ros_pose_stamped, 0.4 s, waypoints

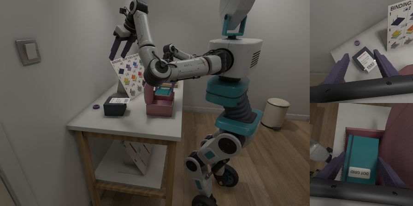R 352 216 923, -22 45 -87, 90 44 0, 89. L 482 452 1140, 59 5 -81, 9 -100 0, 70. Base. Camera -231 1005 1289, 58 -70 -42, -77 -64 1
right_pose: {position: {x: 0.3519, y: 0.2158, z: 0.9233}, orientation: {x: -0.512, y: -0.819, z: -0.136, w: 0.220}}
right_gripper: {position: 0.0890}
left_pose: {position: {x: 0.4824, y: 0.4517, z: 1.1403}, orientation: {x: -0.950, y: -0.041, z: -0.309, w: 0.013}}
left_gripper: {position: 0.0699}
base: {forward: 0.0000, left: 0.0000, turn_left: 0.000}

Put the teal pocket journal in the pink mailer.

right_pose: {position: {x: 0.3493, y: 0.2252, z: 0.9244}, orientation: {x: -0.514, y: -0.818, z: -0.139, w: 0.218}}
right_gripper: {position: 0.0704}
left_pose: {position: {x: 0.4825, y: 0.4512, z: 1.1405}, orientation: {x: -0.950, y: -0.041, z: -0.310, w: 0.013}}
